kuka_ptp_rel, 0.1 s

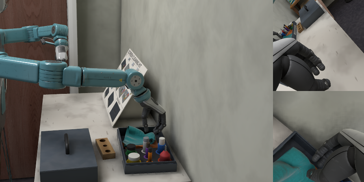R joints 104 49 -100 46 92 -55 10, 674 -497 64, -13 3 -99, 97 -21 -14, 17, tips 16 31 124, 21 64 125, 4 63 125. L joints 96 45 -74 116 103 -67 -22, 434 82 136, 0 0 -100, 2 100 0, 20, tips 16 -29 124, 21 -64 125, 4 -64 125. Torso joints 200. Base. Camera 149 -1684 665, 34 88 -33, 94 -35 3

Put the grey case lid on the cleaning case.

R: PTP_REL {A1 0.04, A2 0.11, A3 0.01, A4 0.20, A5 -0.08, A6 -0.01, A7 0.10}
R: GRIP(16.7)
R: SET_thumb({thumb_x -1.0, thumb_y 0.1, thumb_z 0.1})
L: PTP_REL {A1 0.02, A2 0.03, A3 0.01, A4 0.08, A5 -0.01, A6 0.01, A7 0.06}
L: GRIP(20.0)
